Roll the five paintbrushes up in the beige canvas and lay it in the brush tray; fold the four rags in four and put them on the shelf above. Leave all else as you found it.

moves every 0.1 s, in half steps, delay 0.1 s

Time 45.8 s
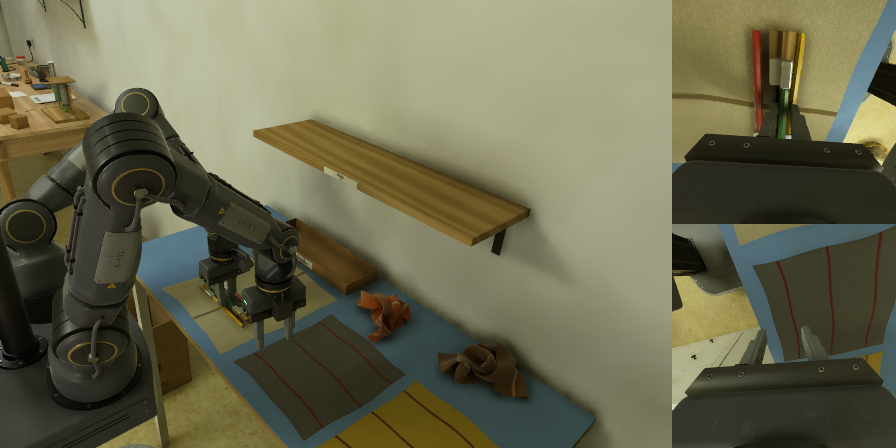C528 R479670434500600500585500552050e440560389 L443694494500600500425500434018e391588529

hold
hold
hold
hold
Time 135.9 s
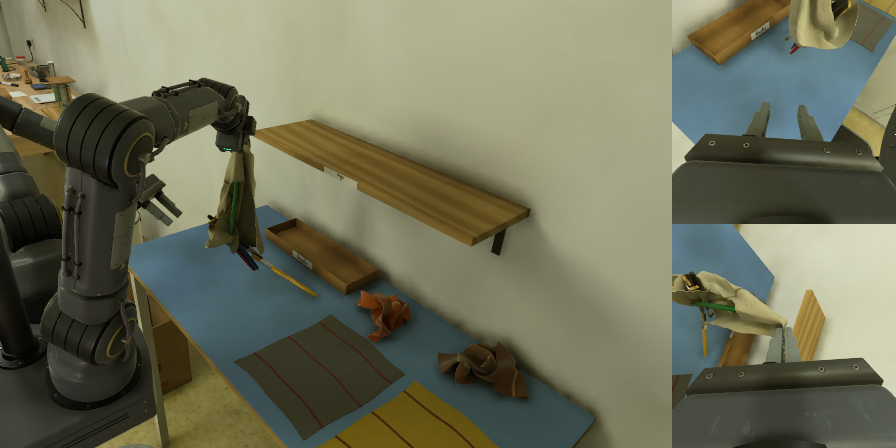C528 R453597519507559581506419558002e432556395 L401665542574564482477500403040e295585528

R481472513503484499500
R484474512503486499500
R490484506503492499500
R496492500502496501500
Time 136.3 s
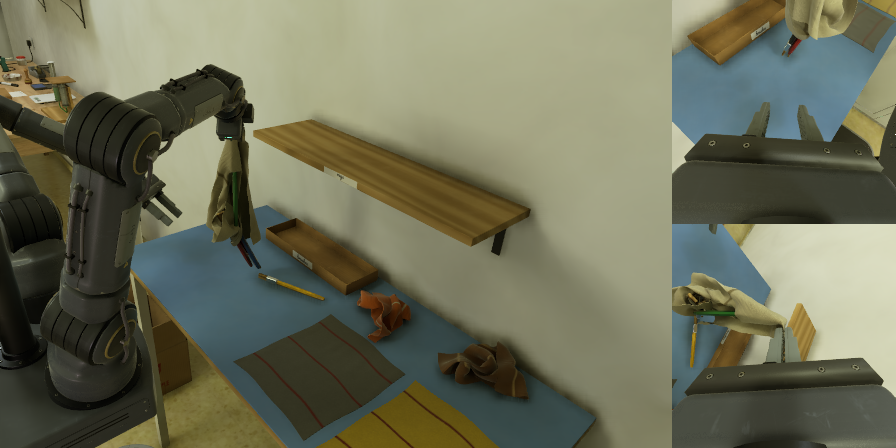C528 R449591523499558582499418558002e433556398 L401665542574564482477500403040e295585528

hold
R500498496
hold
hold
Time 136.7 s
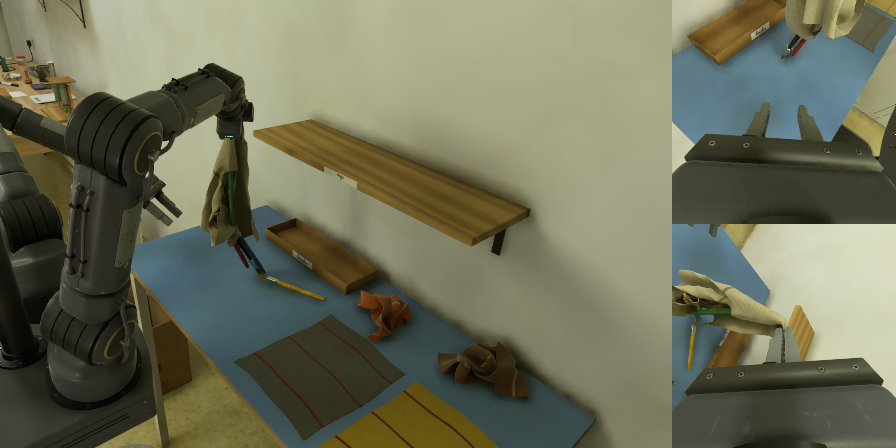C528 R449591523497557582499418557002e433557398 L401665542574564482477500403040e295585528

hold
R498498495 L500500496
hold
R500498496
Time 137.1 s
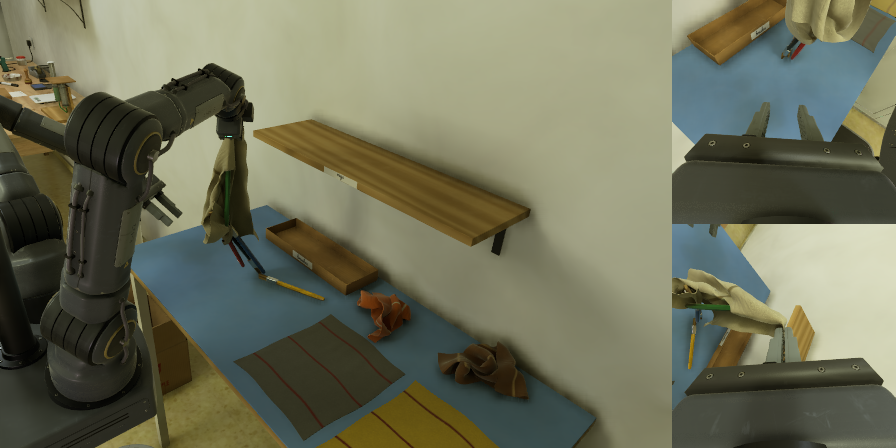C528 R449591522498557582499418557002e433557398 L401665541574564482477500403040e295585528

hold
hold
hold
hold
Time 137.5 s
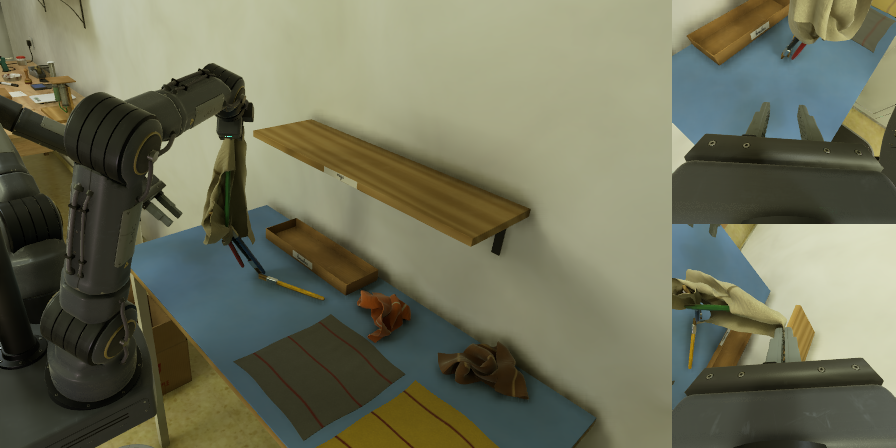C528 R449591522498557582499418557002e433557398 L401665541574564482477500403040e295585528

hold
hold
hold
hold
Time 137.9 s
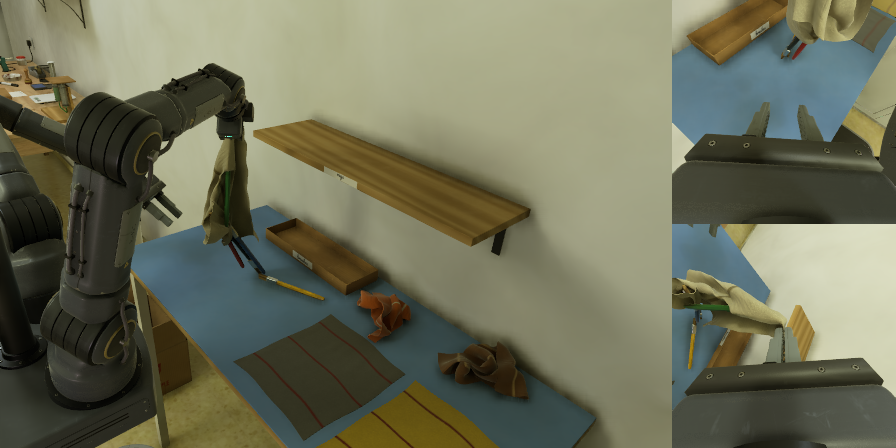C528 R449591522498557582499418557002e433557398 L401665541574564482477500403040e295585528

R497490501
R496484503503500499500
R495480504
R495480504503500499500
